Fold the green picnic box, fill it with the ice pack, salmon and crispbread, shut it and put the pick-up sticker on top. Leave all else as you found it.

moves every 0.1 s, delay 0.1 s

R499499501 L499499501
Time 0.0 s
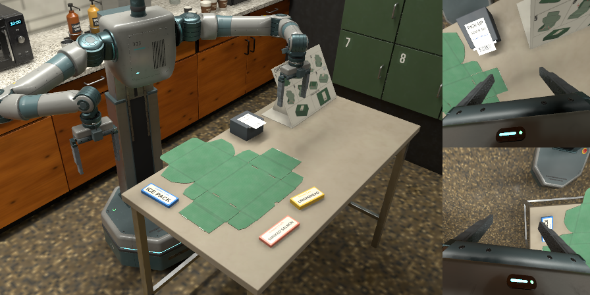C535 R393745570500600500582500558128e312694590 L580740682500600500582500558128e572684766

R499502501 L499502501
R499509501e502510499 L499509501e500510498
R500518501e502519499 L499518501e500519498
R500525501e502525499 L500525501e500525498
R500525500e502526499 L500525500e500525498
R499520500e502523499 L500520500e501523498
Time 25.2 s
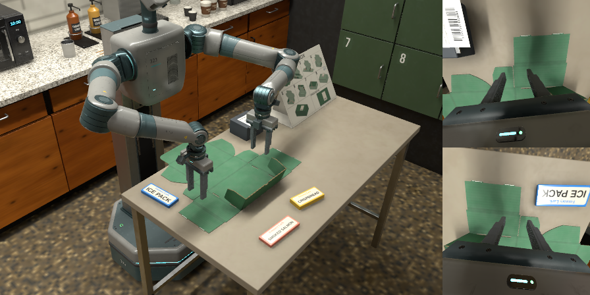C535 R478780573500600500424500566060e406677548 L545780645500600500574500432059e576710722

R488503500500447502500e496502499 L504503521502554501500
R489504500500447502500e496501499 L504503521502554500500
R488504500500447502500e496501499 L504503521502553500500
R488503500500448502500e496502499 L504503520501553500500
R488503500500448502500e495500499 L504503520501553500500
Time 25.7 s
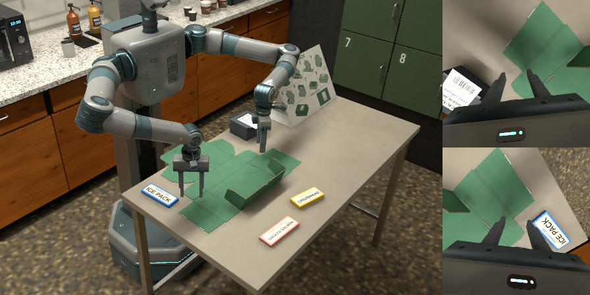C535 R473782572498600499401497484060e402677547 L547782654501600503495503400059e578707731

R488503500500448502500e495500499 L504504520502554500500
R489503500500448501500e496499500 L504504520502553500500
R491502500500460501500e498501500 L503502515502541500500
R494501500500477501500 L501501509501523500500
hold
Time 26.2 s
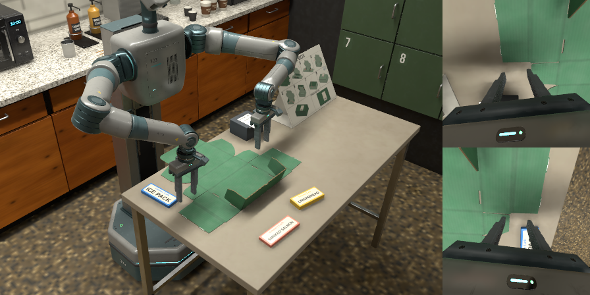C535 R469783572497600497431496427060e400677547 L549783661503600503434505425059e579705737

R500499501500498500500
R500499501
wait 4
R500499501
R501500501
hold
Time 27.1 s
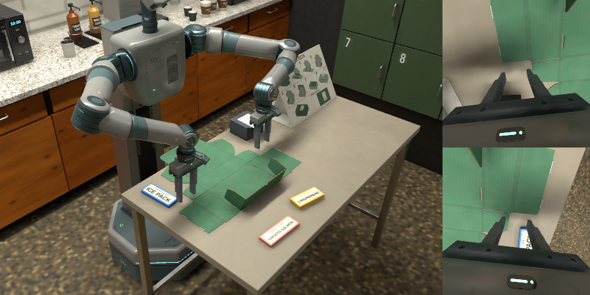C535 R469783572497600497433496426060e400677547 L549783661503600504433505426059e579705737

hold
hold
R499505501 L500505500500501500500
R499511502 L500511499
R499516502500501500500 L500516498
R499516502 L500516497500501500500
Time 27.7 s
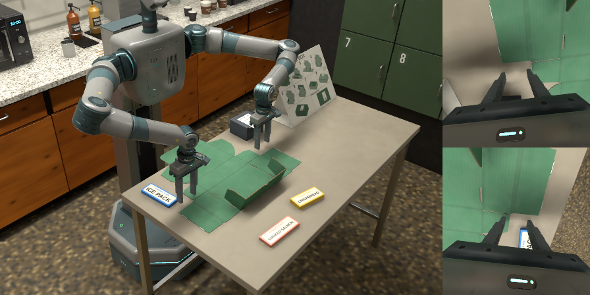C535 R469785572497600497433496426060e401678547 L549785661503600504432505426059e579706737

R499511502 L498511496
L496504495
L493501494
R499505501 L492501492499500500503
L493498494
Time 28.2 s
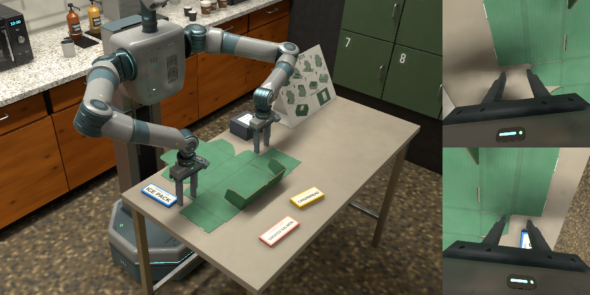C535 R469788573498600497432496427059e402680547 L548789659503600504432505427058e578708734

L494495494
L493488493
L491479491
L487473487
L484471484
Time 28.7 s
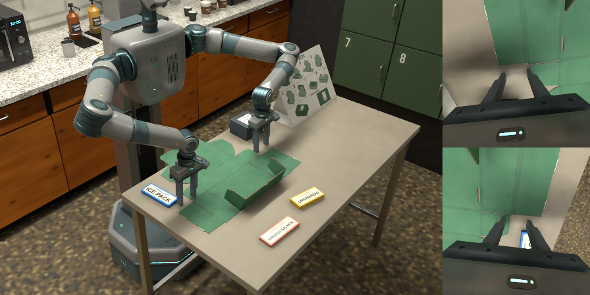C535 R469788573497600497432496427058e401680547 L547785658504600504432506427059e578706731

L483474482
L482478481
L481485481499500502503
L483489483499501502503
L493489494499500501503
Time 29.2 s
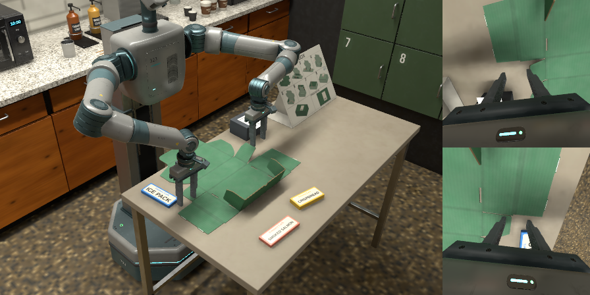C535 R469788572497600497432496427058e402680547 L542774653504600504432505427058e578701724

L507489508
L520499522e504496530
L526519530e503505538
L523537527
L516543518
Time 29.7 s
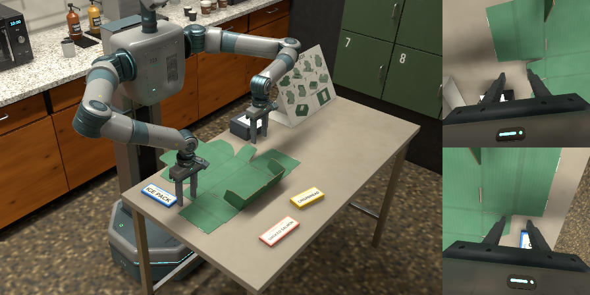C535 R469788573498600498432497427059e401680547 L545774656503600503432505427061e579701731

L507536509
L502525503
L496512496
L492504491
L489496488
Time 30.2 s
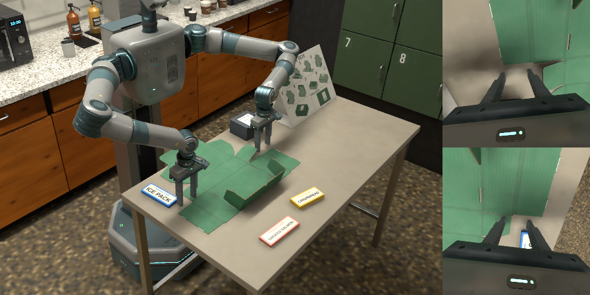C535 R469788573498600498432497427059e401680547 L549788661503600503432504427061e578708736

L488490488
L487482487
L485476485
L481473480
L476474475
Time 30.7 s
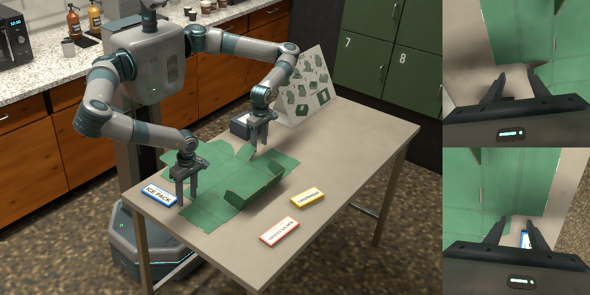C535 R469788573498600497432497427058e401680547 L544783655503600503432504427061e578706730

L472480470498501502500
L469487467497500503500
L469499467497500503500e492502464
L470509468e489507461
L475517475
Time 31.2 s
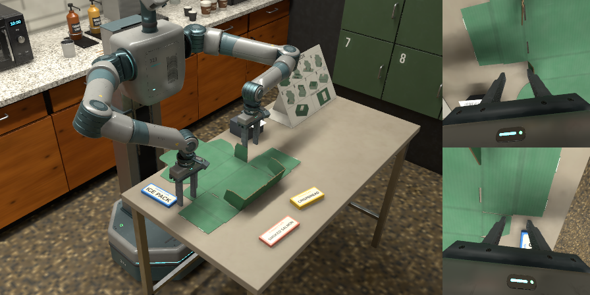C535 R469788573498600498432497427059e401680547 L531776641500600501432501427061e575705711

L482520481
L489519490
L494517494
L496514497
L497513497
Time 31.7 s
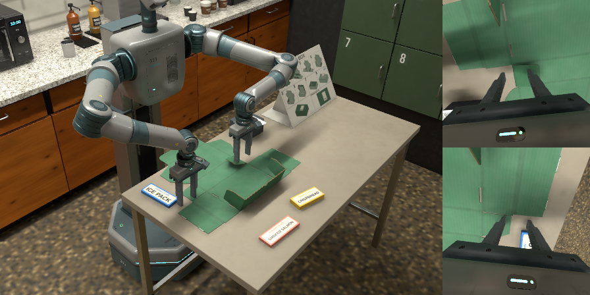C535 R469788573498600498432497427059e401680547 L525783635500600500432500427061e572709705

L498509498
L498502499
L496484496498500498500
L493467493495500495511
L493455493493500493500
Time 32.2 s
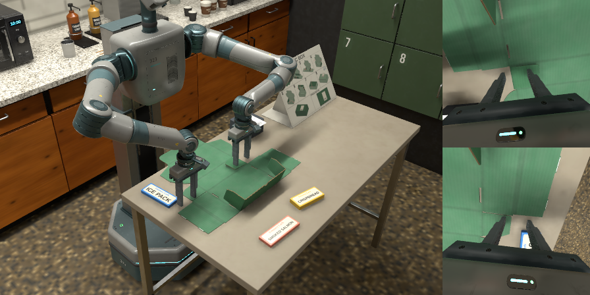C535 R469788573498600498432497427059e401680547 L524786634500600500432500427061e571711704

L496455497492500491500
L501462502492500491500
R499502502 L505473507492500490488
R499491502 L511491512491500490500
R497480500 L514510516490500489478
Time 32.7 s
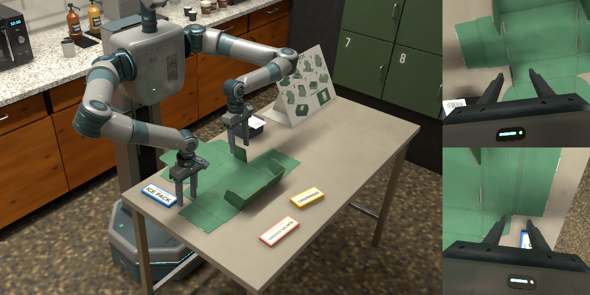C535 R469788573498600498432497427059e401680547 L523769632513598488432500427070e572701702

R489479490 L512533516490500490500
R481487481e469504497 L507546512491500491500
R481496482e472511497 L502538506494500494500
L500520502
hold
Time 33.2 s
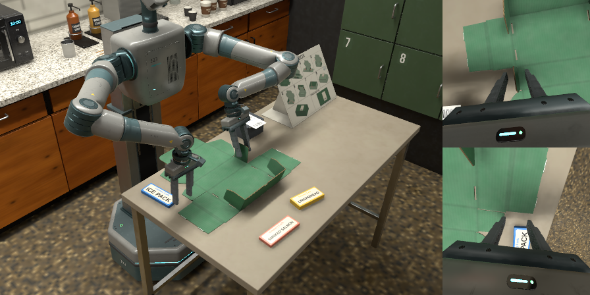C535 R464783568497600497432496427060e392680546 L527781637527593475432500427048e573711709

hold
hold
L500500502500500500460
L500500501500500500460
L500500501500500500469
